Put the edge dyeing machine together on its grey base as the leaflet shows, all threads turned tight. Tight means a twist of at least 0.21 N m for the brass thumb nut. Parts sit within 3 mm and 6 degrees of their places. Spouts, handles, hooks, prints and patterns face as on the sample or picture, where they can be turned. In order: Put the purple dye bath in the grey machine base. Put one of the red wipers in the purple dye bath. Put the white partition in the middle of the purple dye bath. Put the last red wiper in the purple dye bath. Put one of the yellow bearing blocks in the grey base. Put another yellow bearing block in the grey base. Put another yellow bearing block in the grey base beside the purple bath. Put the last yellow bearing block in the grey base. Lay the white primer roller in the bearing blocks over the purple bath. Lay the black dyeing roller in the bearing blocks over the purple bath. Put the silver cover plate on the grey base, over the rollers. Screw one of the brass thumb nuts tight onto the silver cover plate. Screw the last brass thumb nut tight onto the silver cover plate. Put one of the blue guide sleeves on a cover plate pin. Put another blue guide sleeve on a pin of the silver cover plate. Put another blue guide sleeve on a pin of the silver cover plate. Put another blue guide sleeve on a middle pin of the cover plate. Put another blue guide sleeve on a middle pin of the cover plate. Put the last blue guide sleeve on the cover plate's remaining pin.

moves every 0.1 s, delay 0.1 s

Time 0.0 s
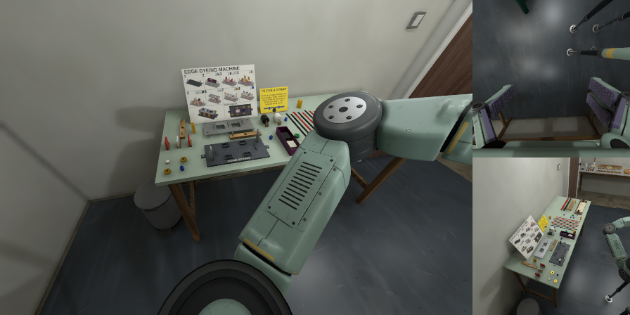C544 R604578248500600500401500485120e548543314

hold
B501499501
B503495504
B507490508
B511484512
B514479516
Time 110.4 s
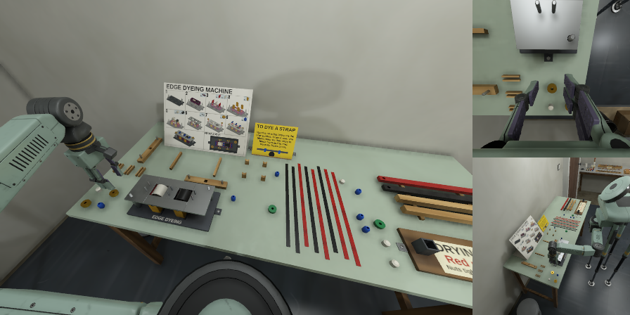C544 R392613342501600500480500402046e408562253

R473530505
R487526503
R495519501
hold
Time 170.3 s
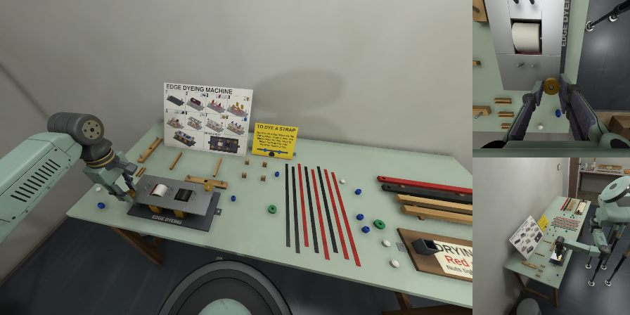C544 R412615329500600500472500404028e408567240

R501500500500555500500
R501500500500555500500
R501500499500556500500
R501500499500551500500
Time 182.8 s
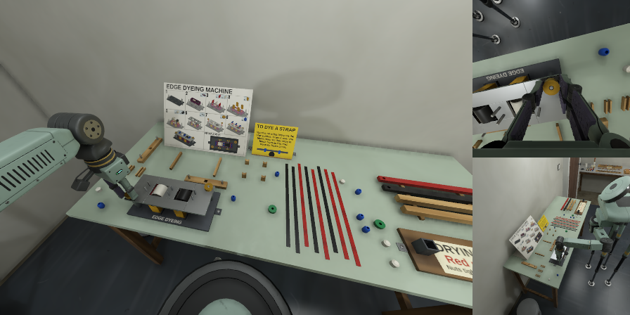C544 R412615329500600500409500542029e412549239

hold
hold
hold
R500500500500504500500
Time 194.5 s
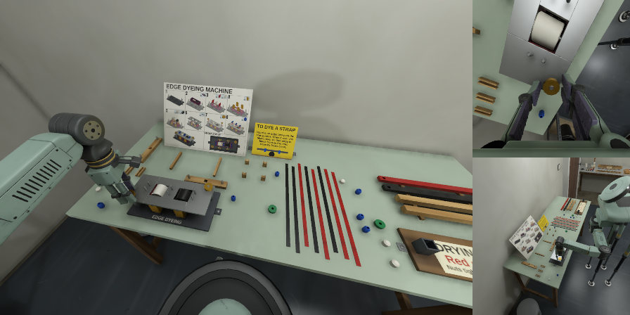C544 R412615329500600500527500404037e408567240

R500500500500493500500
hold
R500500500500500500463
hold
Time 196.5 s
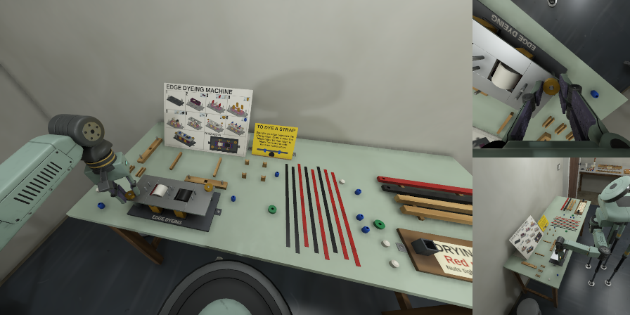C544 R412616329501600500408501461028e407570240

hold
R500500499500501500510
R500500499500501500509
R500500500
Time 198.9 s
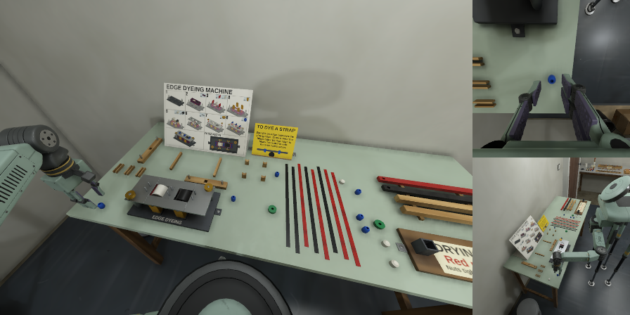C544 R378624330500600500480500402037e407571245

R499517499
R500515500
R500514500
R500513500
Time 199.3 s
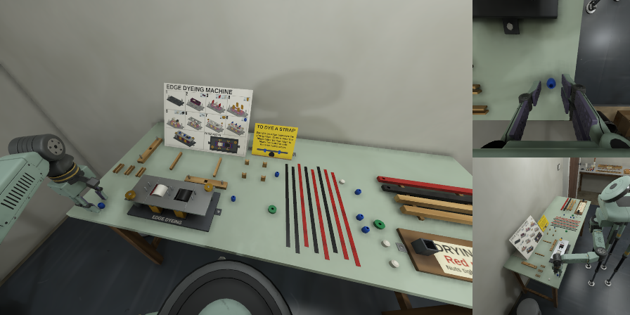C544 R378631330500600500480500402037e406574244

R500508500
hold
hold
R500500500501500500463
hold
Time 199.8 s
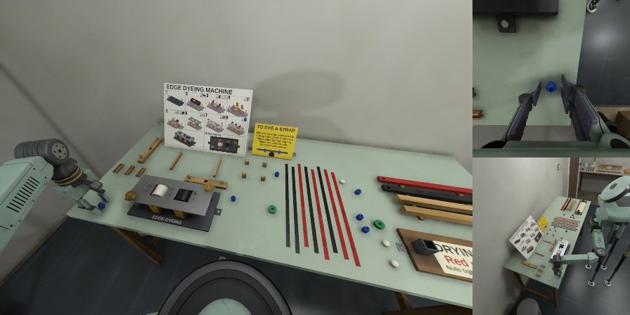C544 R378633330500600500480500402037e406576244

hold
hold
hold
hold
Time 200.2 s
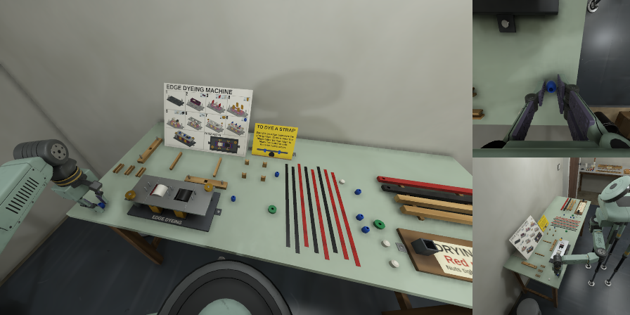C544 R378634330500600501480501402017e406576244

hold
hold
hold
hold
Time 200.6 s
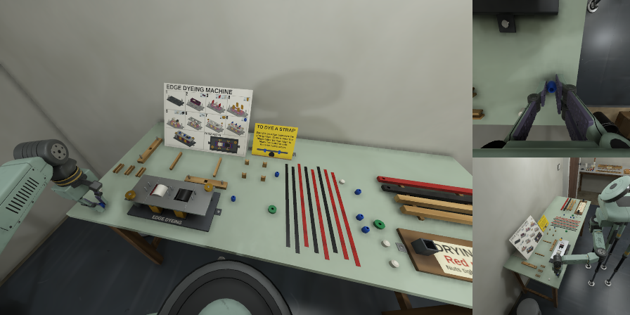C544 R378634330500600501480501402015e406576244

hold
hold
R501489500500496500500
R504477501500490500500
R516468504500479500500
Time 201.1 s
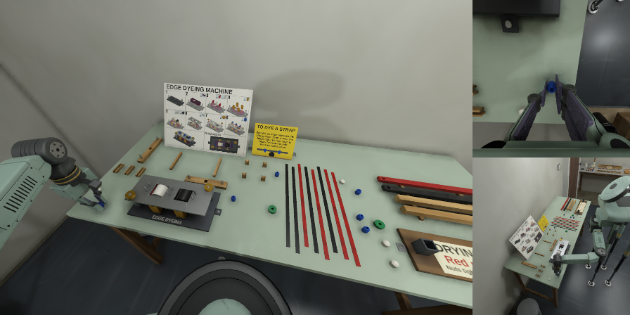C544 R378630330500600501484501401015e407575244

R528467506499469500500
R537467508499463500500
R541470509500461499500
R542474510500461499500
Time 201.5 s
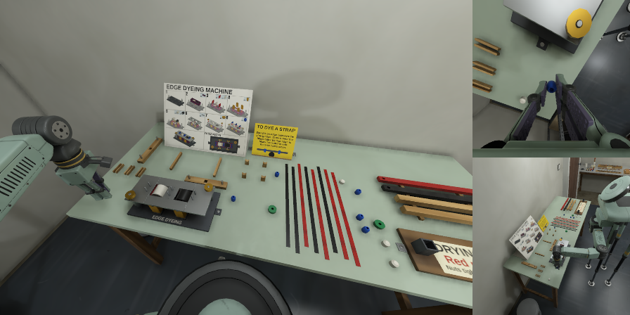C544 R390617332499600500529500404015e407566244

R543475510500461499500
R543475510500461499500
R543476509500461500500
R542482509500463500500
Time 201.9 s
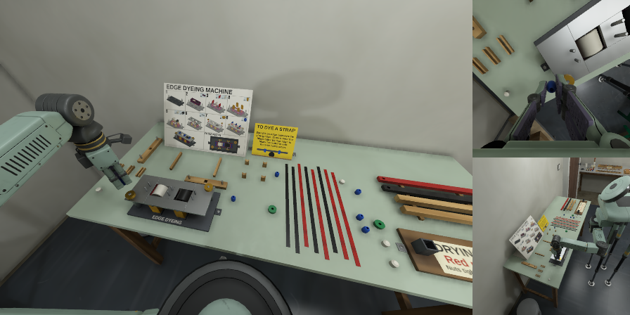C544 R409606336499600500577500436015e409557246

R540488509501466499500
R527500506501474499500
R515510504500482499500
R506513502500491499500
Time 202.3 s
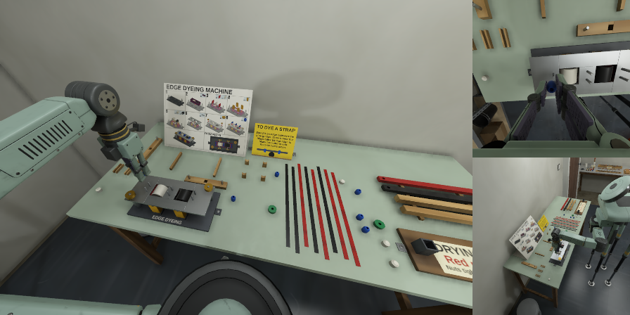C544 R423603339499600500597501475015e411550250

R502510501500497500500
R500506500
hold
hold
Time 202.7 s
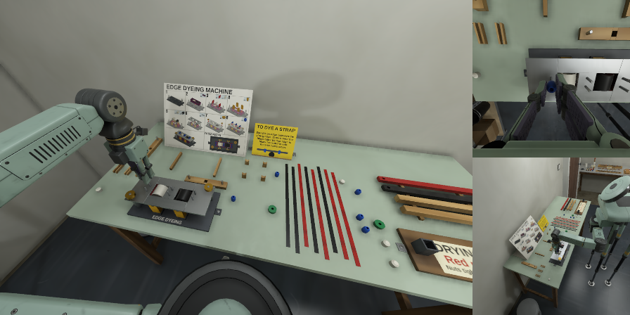C544 R424606340500600500598500480015e411551251

hold
R499503500
R499507500
R500509500
R500507500
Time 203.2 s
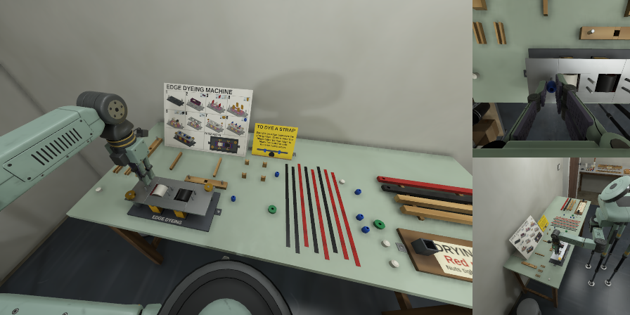C544 R424608340500600500598500480015e411551251

R500504500
hold
hold
hold
R500505500
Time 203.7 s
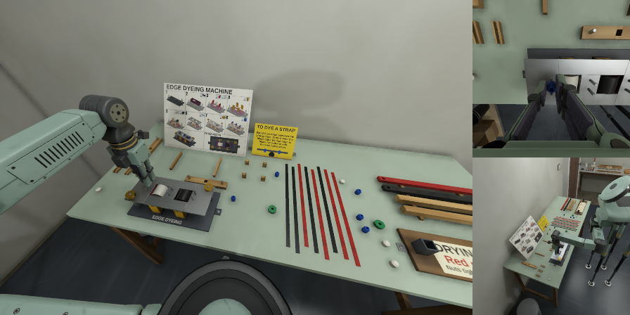C544 R424610340500600500598500480015e411552251

R500511500
R500512500
R500510500
hold
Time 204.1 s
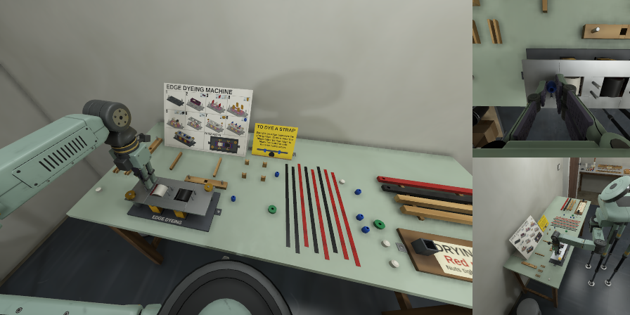C544 R424613340500600500598500480015e410554251

R500502500
hold
hold
R500500500500500500510
R500500500500500500508
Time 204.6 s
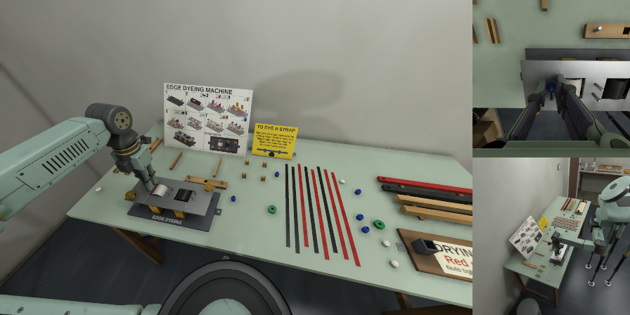C544 R424615340500600500598500480015e410554251

hold
hold
R500494500
R500485500
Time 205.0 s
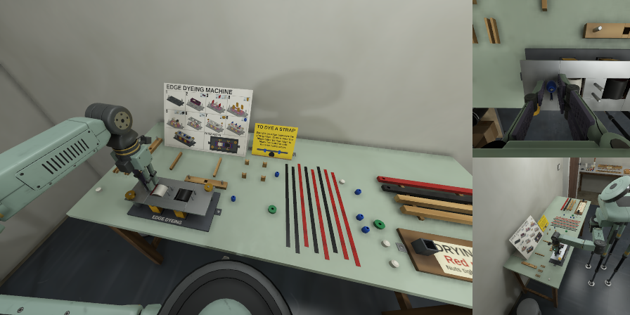C544 R424615340500600500598500480023e410554251

R504478500500500500512
R511478499
R522482499
R536487499
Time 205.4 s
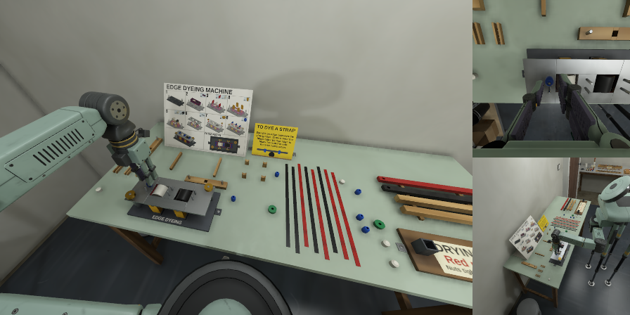C544 R426607340500600500598500480031e411551251

R547490498e501500511
R552493498e500504515
R551497498
R551498498
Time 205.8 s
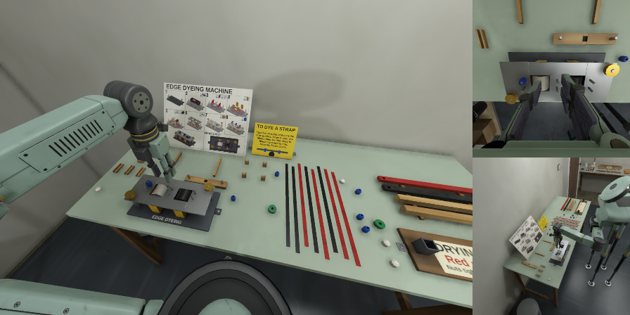C544 R444602339499600500598501480035e412549255

R552499498e503499524
R552501498e501508530
R551505498e504504531
R550509498
